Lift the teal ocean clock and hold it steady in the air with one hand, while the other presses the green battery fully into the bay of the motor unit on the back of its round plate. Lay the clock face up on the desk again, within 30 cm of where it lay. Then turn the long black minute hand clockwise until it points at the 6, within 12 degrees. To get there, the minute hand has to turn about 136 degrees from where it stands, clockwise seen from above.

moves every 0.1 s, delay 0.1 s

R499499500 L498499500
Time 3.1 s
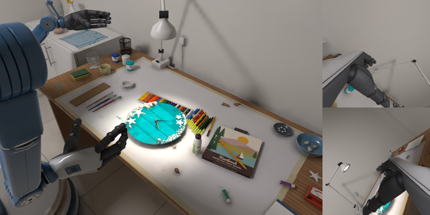C540 R448641396522496598598496478136t521485675i530648677m506649678r482650673l460647646e435547333 L413618577588500453453498412136t521515675i530352677m506351678r482350673l460353646e262685548

Ri499500500m500497500
Ri497500500m500473498r500485502l500497502
Ri494500500m501438479r501441491l502469509
Ri493500499m502423446r502416458l509424494
R498498500m503444439r503429424l511414454
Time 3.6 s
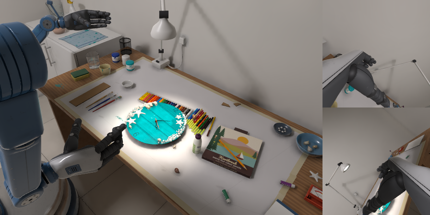C540 R448641396522496598598497478110t521484675i524647677m507585655r483589661l464609655e435547333 L413618577588500453453498412136t521515675i530352677m506351678r482350673l460353646e262685548

Rm502477457r501468434l507445436
Rr501494465l501486451
Rm500498491l500502478
Ri499501500m500500493r501500497l501501492
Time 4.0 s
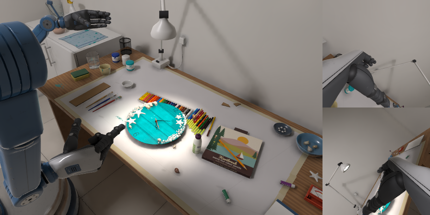C540 R448641396522496598598497478097t521484675i522643678m509561609r485556595l469556588e435547333 L413618577588500453453498412136t521515675i530352677m506351678r482350673l460353646e262685548

R500500500t500503501i499498500m500500495l501500495
R503500501t500507501i500494500
R503500501t500510501i500491500
R501499500t500511501i500491500
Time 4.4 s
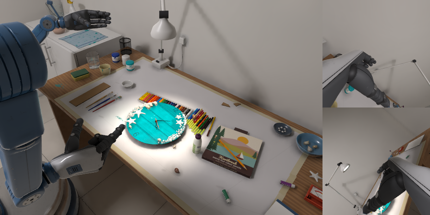C540 R449642396521496598598497478084t522493677i521635678m509562606r486557594l470555585e435547333 L413618577588500453453498412136t521515675i530352677m506351678r482350673l460353646e262685548

Rt500510500i500491500
Rt500510500i500490500
Rt500511500i500489500
Rt500511500i500489500
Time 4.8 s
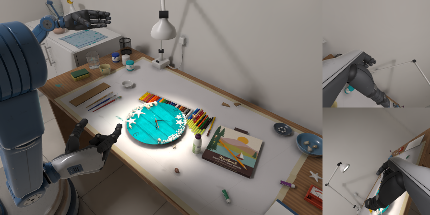C540 R449642396522496598598497478067t522505677i521624678m509562606r486557594l470555585e435547333 L413618577588500453453498412136t521515675i530352677m506351678r482350673l460353646e262685548

Rt500511500i500489500
R497498500t500510500i500489494
Rt500509498i500489487
R498498500t500509493i501490482
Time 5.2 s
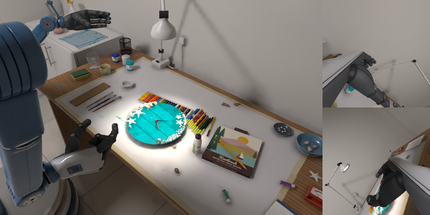C540 R449641396522496598598497478046t522518676i522608672m509562606r486557594l470555585e435547333 L413618577588500453453498412136t521515675i530352677m506351678r482350673l460353646e262685548

Rt500510486i502492485
Rt500508485i502492491
Rt500503492i502491497
Rt501504491i501494499
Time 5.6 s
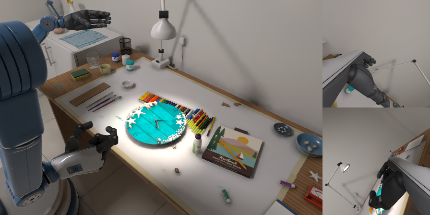C540 R449641396522496598598497478029t522529661i524597657m509562606r486557594l470555585e435547333 L413618577588500453453498412136t521515675i530352677m506351678r482350673l460353646e262685548

Rt502506494i501495500 Li498500500m500512500r500503501
Rt502509495i500497500 Li496500500m500543491r500535500l501514506
Rt501510498 Li493500499m501575462r501577476l505556506
Rt499499500i500498499m500500498r500501499l501500499 Li494500499m503569441r503583439l510587476
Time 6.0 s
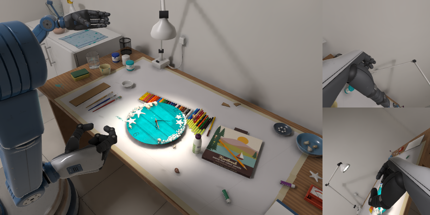C540 R449641396522496598598497478018t524537655i525592657m509562606r486557594l470555585e435547333 L413618577588500453453498412119t521515675i526352677m503399666r482391671l462374654e262685548

Rt499499499i500497499m500500496r500501496l501501497 Lm506539441r503554429l508571440
Rt500498499m500500495r500500496l501500496 Lm503512467r503516452l504534438
Rm500500495r500500496l500500496 Lm500502487l501503463
Rt501502500m500500496r500501497l500501497 Lm500501495r501500495l501500491
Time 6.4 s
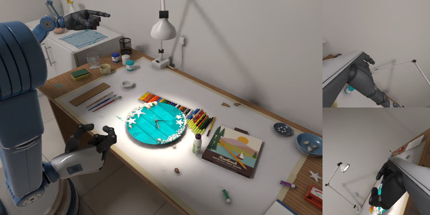C540 R449641396522496598598497478017t524537654i525589656m509562599r486557589l470556580e435547333 L413618577588500453453498412100t521516675i522352676m509438608r486444599l469445588e262685548

Rr500501497 Lr500499494l501499495
Rt500504499i500497499m500501498r500501497l500501498 Lr500499495
Rt501504500i500502501m500500508r500499506l501498504 Lr500500497l500500498
Rm500500508 Lr500500499l500500499
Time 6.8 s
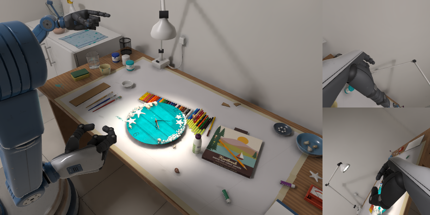C540 R449641396522496598598497478014t524540654i525588655m509562599r486558587l469557579e435547333 L413618577588500453453498412100t521516675i522352676m509438605r486443594l470445585e262685548

hold
Rl500500502
R499499500
R501500500
R505501501501501500500
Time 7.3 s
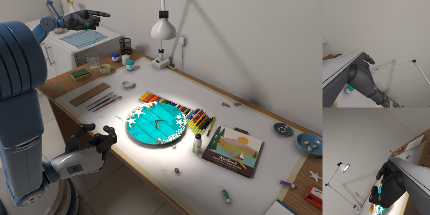C540 R449642396522496598598497478014t525542654i525591657m509562605r486557593l470555584e435547333 L413618577588500453453498412099t521516675i522352676m509438605r486443594l470445584e262685548

R509502502503502501500
R513503502504502501500
R517503503504503501500e503508500
R522504504505504501500e504510500
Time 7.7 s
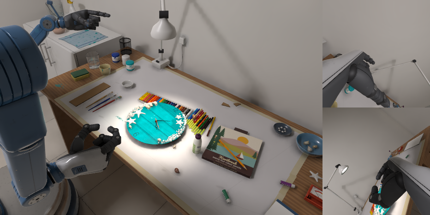C540 R454643397524492597597499476014t525542654i525591657m509562605r486557593l470555584e435550332 L413618577588500453453498412099t521516675i522352676m509438605r486443594l470445584e262685548

R526505505506505502500e503512498
R530506505508506503500e502514496
R533505505509507503500e502515496
R537504505510508503500e503518498
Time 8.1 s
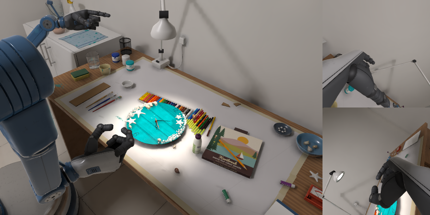C540 R467645399530482594595504470014t525542654i525591657m509562605r486557593l470555584e436556331 L413618577588500453453498412099t521516675i522352676m509438605r486443594l470445584e262685548

R542502506512509503500e504517498
R545502505513510504500e503519497
R548499504515510505500e501520496
R550498502517511505500e502521497
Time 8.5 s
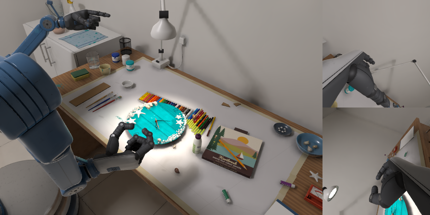C540 R486646401542467585591515461014t525542654i525591657m509562605r486557593l470555584e437564329 L413618577588500453453498412099t521516675i522352676m509438605r486443594l470445584e262685548

R552496500519513505500e502523497
R553494497522513506500e502523498
R554492494524514506500e502524499
R553492490526514506500e500525497
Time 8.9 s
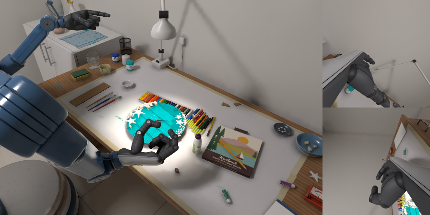C540 R510643399556447563583534455014t525542654i525591657m509562605r486557593l470555584e438575328 L413618577588500453453498412099t521516675i522352676m509438605r486443594l470445584e261685548

R552492485528515506500e500527498
R551492482531515506500e501526499
R548494478533515506500
R544497474535515506500
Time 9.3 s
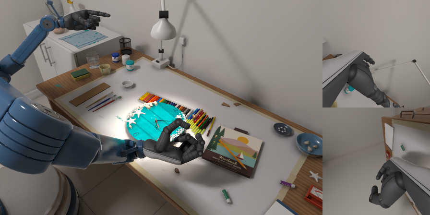C540 R536639389570431517569561461014t525542654i525591657m509562605r486557593l470555584e438586328 L413618577588500453453498412099t521516675i522352676m509438605r486443594l470445584e262686548

R540499471536516505500
R535502468538516505500e498527501
R531507467540516504500
R528513464544517503500
